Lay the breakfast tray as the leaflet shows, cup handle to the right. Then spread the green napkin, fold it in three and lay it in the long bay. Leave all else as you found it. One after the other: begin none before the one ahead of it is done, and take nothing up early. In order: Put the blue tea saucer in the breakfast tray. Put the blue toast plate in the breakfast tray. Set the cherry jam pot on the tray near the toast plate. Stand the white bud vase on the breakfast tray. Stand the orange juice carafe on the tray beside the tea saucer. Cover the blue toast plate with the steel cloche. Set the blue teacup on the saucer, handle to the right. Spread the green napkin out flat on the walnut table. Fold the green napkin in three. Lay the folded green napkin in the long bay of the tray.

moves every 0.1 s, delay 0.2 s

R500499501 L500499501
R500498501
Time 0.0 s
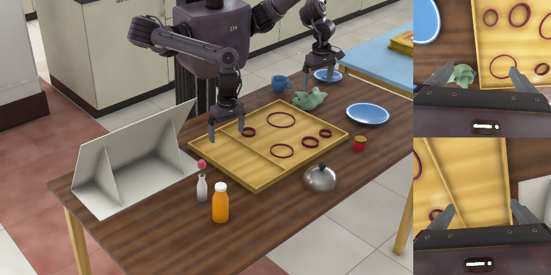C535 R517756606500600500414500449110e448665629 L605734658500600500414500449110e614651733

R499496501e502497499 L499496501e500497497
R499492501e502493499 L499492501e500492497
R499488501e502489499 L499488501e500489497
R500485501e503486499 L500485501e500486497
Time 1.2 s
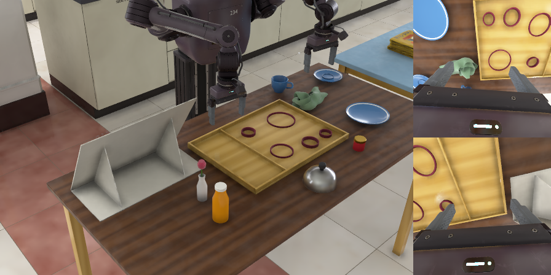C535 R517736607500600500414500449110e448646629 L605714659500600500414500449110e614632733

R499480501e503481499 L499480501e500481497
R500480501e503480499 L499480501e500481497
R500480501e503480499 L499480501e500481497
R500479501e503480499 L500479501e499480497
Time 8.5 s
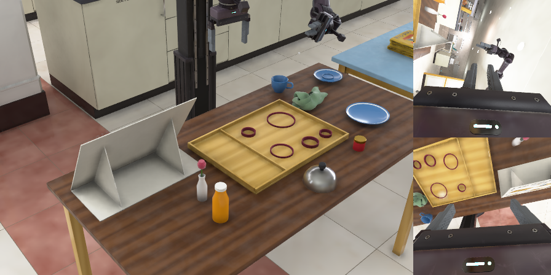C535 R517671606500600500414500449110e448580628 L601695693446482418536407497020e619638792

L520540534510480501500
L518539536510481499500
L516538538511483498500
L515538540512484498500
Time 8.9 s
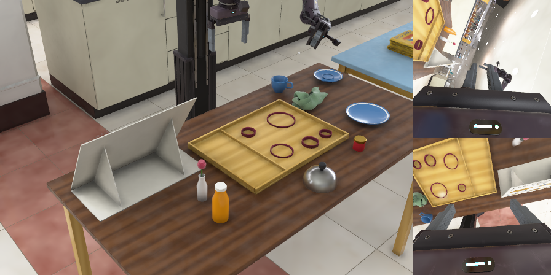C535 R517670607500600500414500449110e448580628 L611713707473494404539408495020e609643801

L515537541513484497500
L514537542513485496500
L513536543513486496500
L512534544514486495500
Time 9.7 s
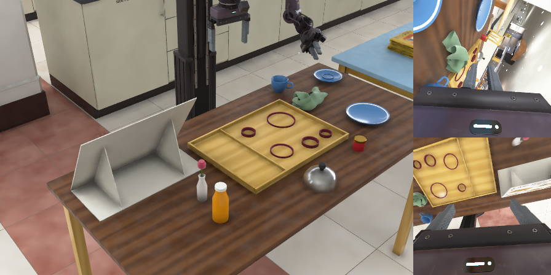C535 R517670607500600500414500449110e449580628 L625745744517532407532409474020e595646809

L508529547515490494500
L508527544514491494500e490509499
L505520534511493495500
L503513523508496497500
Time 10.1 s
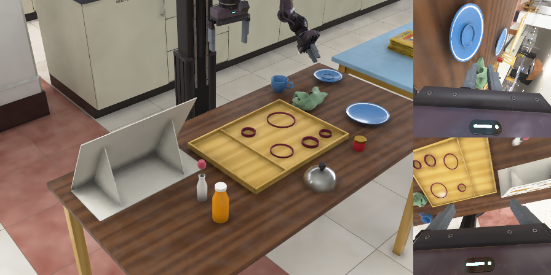C535 R517670607500600500414500449110e449580628 L630759765534550420529414458020e590650811

L501507512504498498500
hold
hold
hold
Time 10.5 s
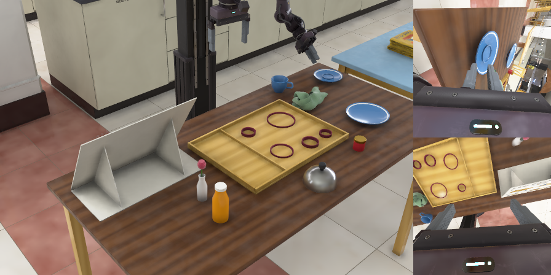C535 R517671607500600500414500449110e449580628 L632764774541555427527416452020e588652810

hold
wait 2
L498498500
hold
hold
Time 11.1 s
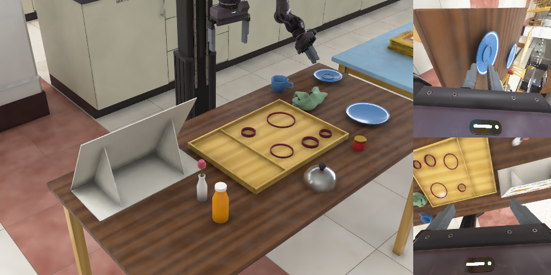C535 R517670607500600500414500449110e449580628 L631764774541555427527417452020e588651810

hold
L500503498
L501508496501499500500
L503513493
L505516490
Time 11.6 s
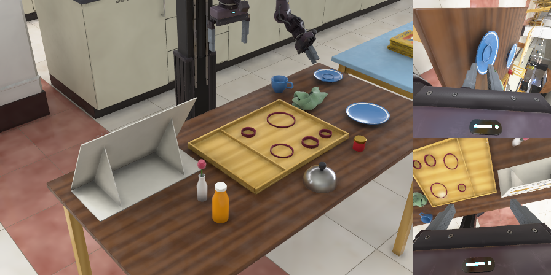C535 R517670607500600500414500449110e449580628 L632765773541555427527417452020e587653810

L505514489
L505509491
L504506492
L504504493
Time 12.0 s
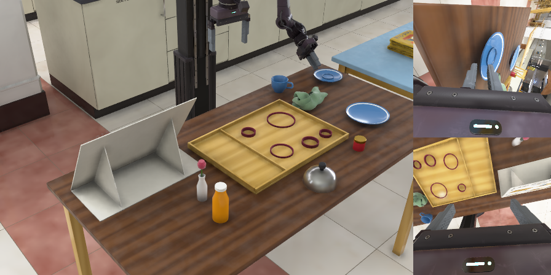C535 R517670607500600500414500449110e449580628 L634771769541556428527417452020e587658806

L503502495
L501500497
hold
hold
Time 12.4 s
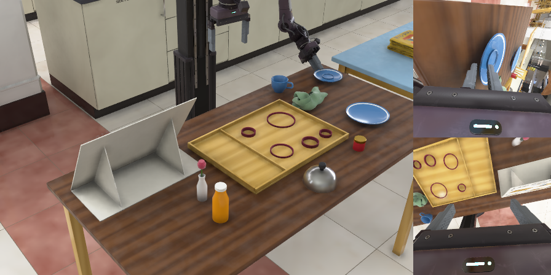C535 R517670607500600500414500449110e449580628 L636773766541556428527417451020e587660805

L499500500
L499500500500500500480
hold
hold
hold
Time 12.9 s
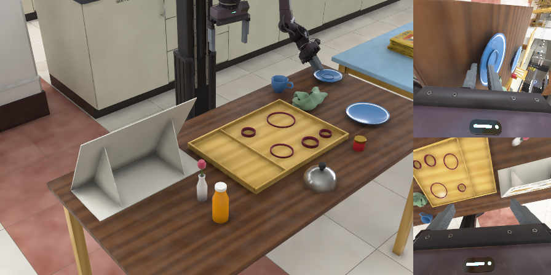C535 R517670607500600500414500449110e449580628 L636773766541556428527417451020e587660805

hold
hold
L499496500
L499492500
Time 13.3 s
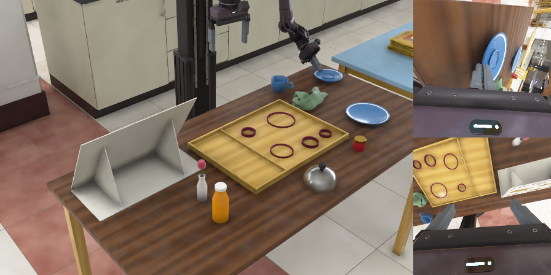C535 R517670607500600500414500449110e449580628 L636773766541556428528417451002e587660805

L497487496500501500500
L494481488
L490477478499502500500
L484476466499504499500
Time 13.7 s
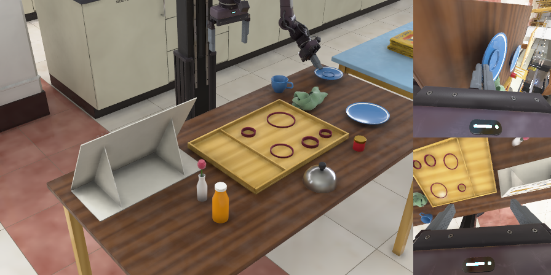C535 R517670607500600500414500449110e449580628 L635768763540557428528418450002e591654808

L481476457499505499500
L479476454499505500500
L479476454499506500500
L478476454499506500500
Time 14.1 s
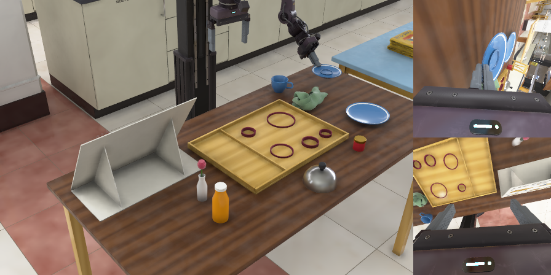C535 R517671607500600500414500449110e449580628 L627758746536556426524417449002e599644808

L479478454499505500500
L479480454499505500500e514497491
L478484452499505499500
L477490451500505499500
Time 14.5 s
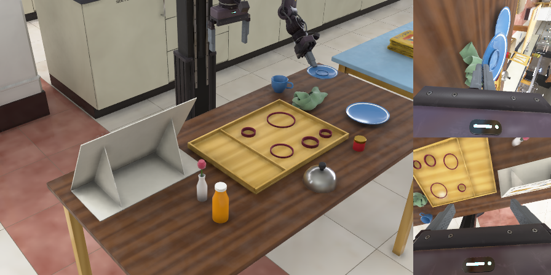C535 R517670607500600500414500449110e449580628 L617749726530556423521417448002e605640805

L476495450500506500500
L477498450499506500500
L477499450499505500500
L476499450499505500500
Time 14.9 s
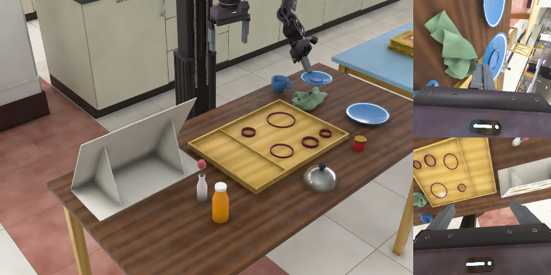C535 R517670607500600500414500449110e449580628 L607747704524556421516417446002e604648803

L477498450500505500500
L477498450500505500500
L477500451499505500500e492531476
L477502452499505500500
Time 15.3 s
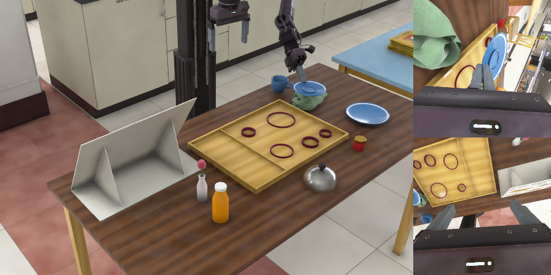C535 R517670607500600500414500449110e449580628 L596747681518556419512417445002e598662796

L478505452500506500500
L478511453500506501500
L478515454499505501500
L478518455499505500500
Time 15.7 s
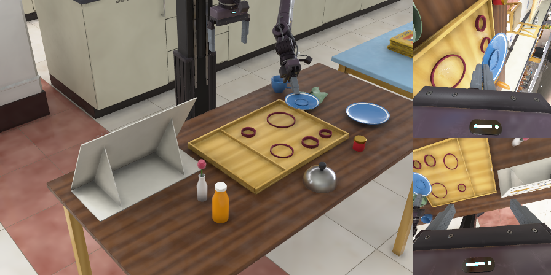C535 R517671606500600500414500449110e449580628 L586750660511556418507417444002e593675783

L479520455500505500500e487522454
L479521455500505500500e488518452
L480520456500505500500e487515451
L481519459500504500500e486511452
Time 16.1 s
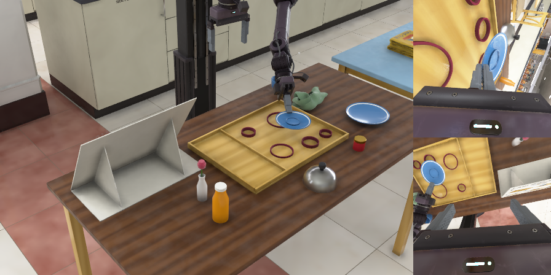C535 R517671606500600500414500449110e448580628 L576759639504556417503417444002e586685764

L484515467499503500500
L488510478499503500500
L494505489500502500500
L498501497
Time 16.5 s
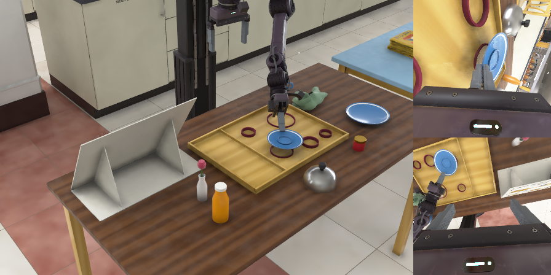C535 R517671606500600500414500449110e448580629 L569766624500556417500417444002e580689747

L500500501
hold
hold
hold
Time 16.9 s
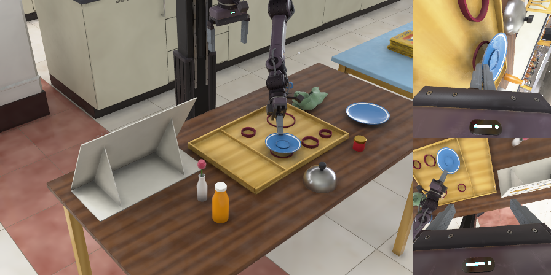C535 R517670606500600500414500449110e448580629 L568767623499556417499417444002e579689745

hold
L502499502
hold
hold
hold
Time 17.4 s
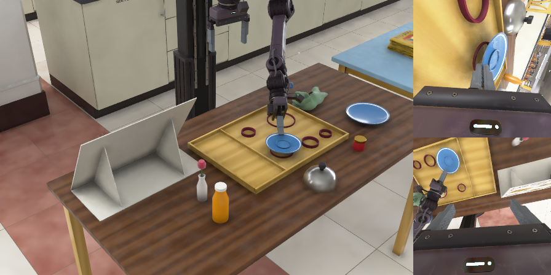C535 R517671606500600500414500449110e448580629 L569767623499556417499417444002e579689745

L499500502
L498502502
L498504502500500499500
L498505501
L498506501500500499500
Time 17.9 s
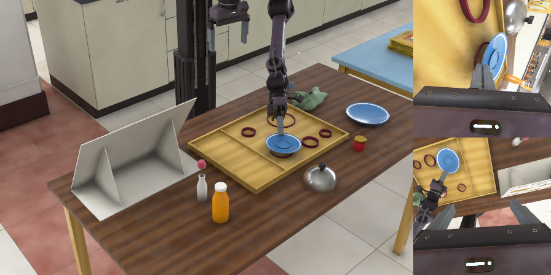C535 R517671606500600500414500449110e448580629 L568768623499556417499417444002e579689745

L499506501
L501505501
L501502501
L500500501
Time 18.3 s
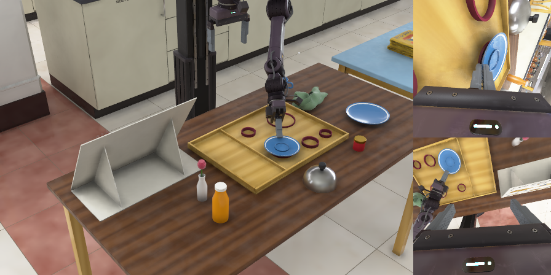C535 R517671606500600500414500449110e448580629 L567771623500557418498418443002e577689743

hold
hold
L500499501500500500510
hold
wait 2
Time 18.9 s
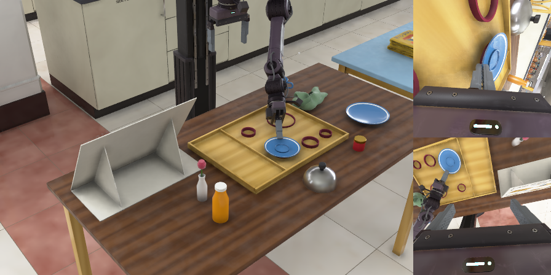C535 R517671606500600500414500449110e448580629 L568772623500557418498418443002e577689743

hold
hold
L500499503
L500497504
L500493507
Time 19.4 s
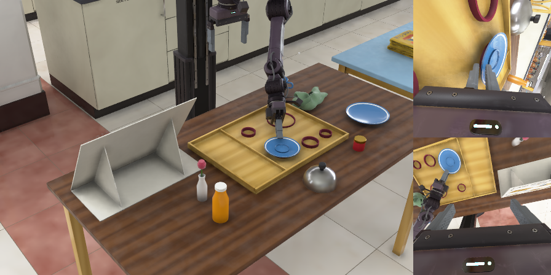C535 R517671606500600500414500449110e448580628 L568772623500557418498418443012e577689743

L500489510
L500483513
L500474513
L500468513e513495521
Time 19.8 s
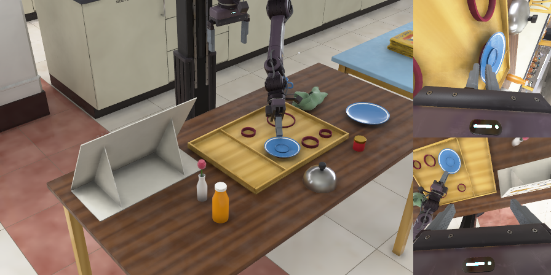C535 R517671606500600500414500449110e448580629 L567768626500557418498418443012e579689749

L500464510e514494519
L499468506e510496514
L499477503e506498508
L500486501e504498503
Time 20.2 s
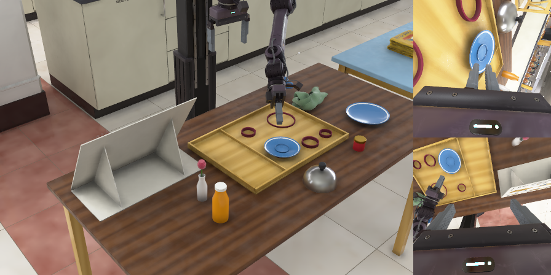C535 R517671606500600500414500449110e448580628 L568754631500557418498418443012e585687758

L500494501
hold
hold
hold
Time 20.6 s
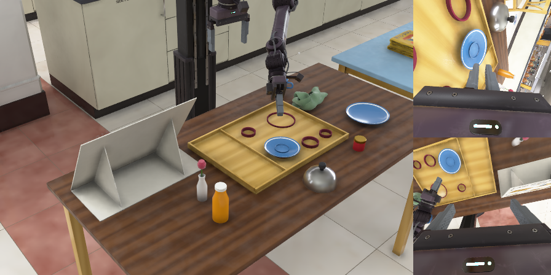C535 R517671606500600500414500449110e448580628 L568749631500557418498418443012e586686759

hold
B502502504
B506507515
B513515531
B519523547
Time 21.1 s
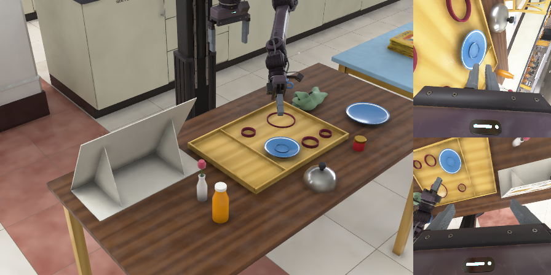C535 R520670606500600500415500448110e452580627 L570749632502557418499418443012e587686761

B523528558
B525532565
B526534568
B526532566
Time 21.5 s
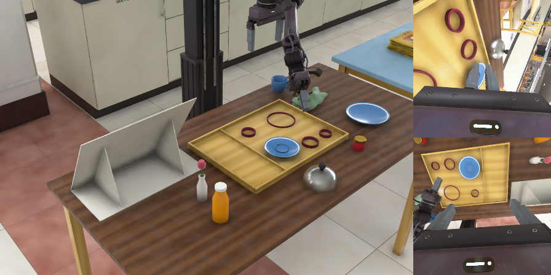C535 R558671609500600500425500434110e487580618 L603750643515557419509418444012e597686772

B523528559
B519523549
B513517535
B507509519
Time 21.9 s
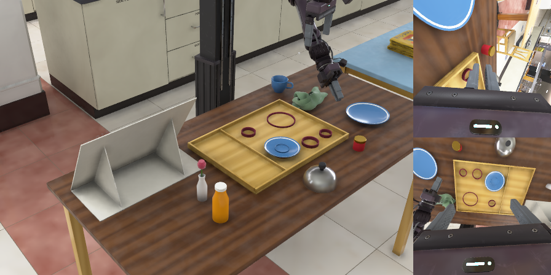C535 R596671620500600500438500422110e523580615 L634749661530557423519418447012e604686787

hold
hold
hold
hold
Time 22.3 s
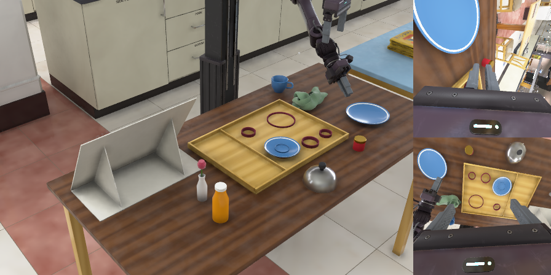C535 R602670622500600500441500420110e530580616 L639749665532557424520418447012e605686790

hold
hold
hold
hold
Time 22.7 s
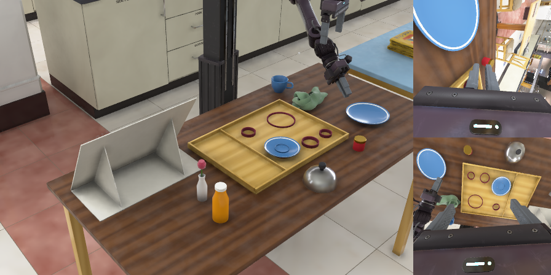C535 R602671622500600500440500420110e531580616 L639749664532557424521418447012e606686790

hold
hold
L503502507499501500507
L509506515498503500500
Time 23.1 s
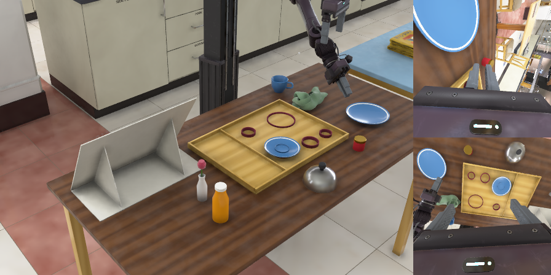C535 R602670622500600500441500420110e530580616 L639749665532557424520418447012e606686790

L515512527497505499500
L519516536496507499500
L521518541496508499500
L523518542495508499500e518487516
